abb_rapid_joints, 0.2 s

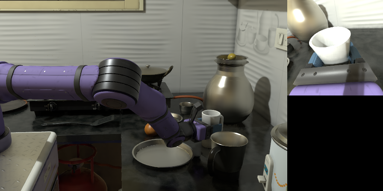R joints 115 82 51 94 -33 -49 145, 413 -859 82, 46 -89 -4, -89 -46 -2, 65. Camera -677 -515 541, 95 -7 -29, -7 -100 0
MoveAbsJ [115.5,82.0,50.7,93.5,-32.9,-49.3,144.8], vmax, fine, tool0;
g_MoveTo 65.4;

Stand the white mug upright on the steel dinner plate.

MoveAbsJ [115.6,81.4,50.9,94.1,-32.4,-49.3,144.6], vmax, fine, tool0;
g_MoveTo 49.9;
